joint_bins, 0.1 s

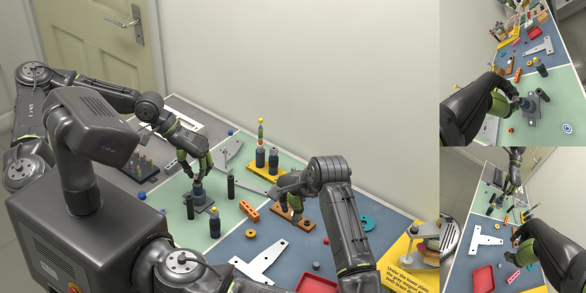R joints 84 74 -60 121 110 -75 -13, 374 -230 1006, 0 0 -100, 46 89 0, 15, tips 15 25 125, 15 68 126, 6 43 74, -10 40 66, -21 39 60. L joints 109 52 -113 116 104 -37 -10, 429 100 906, 3 -7 -100, -38 92 -7, 9, tips 17 -34 124, 24 -58 126, 6 -57 125, -10 -43 56, -22 -42 51. Torso joints 336. Base. Camera -405 -712 1926, 59 51 -62, 63 -77 -3

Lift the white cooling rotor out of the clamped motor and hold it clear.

128 128 128 128 128 128 128 42 128 128 128 128 128 128 128 128 128 128 128 128 128 128 128 136 126 120 136 98 130 176 0 128 128 128 128 128 128 128 128 128 128 128 128 128 128 128 128 128 128 128
